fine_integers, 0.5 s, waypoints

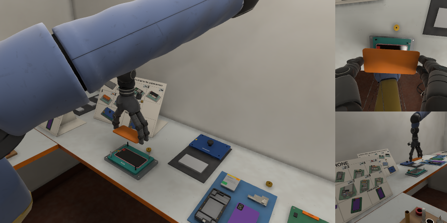R 616 -158 161, -1 -2 -100, -22 -98 2, 142, tips 0 -83 177, 15 81 179, -15 81 178. Base. Camera -71 -607 695, 82 33 -47, 39 -92 4
61565,-15830,16086,31037,-3437,-65,14161,0,-8310,17745,1517,8104,17878,-1517,8096,17837,0,0,0

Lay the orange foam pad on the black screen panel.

61867,-15822,15904,31004,-3441,-129,12667,0,-7479,17946,1517,7515,18035,-1517,7359,18013,-373,-6,-118
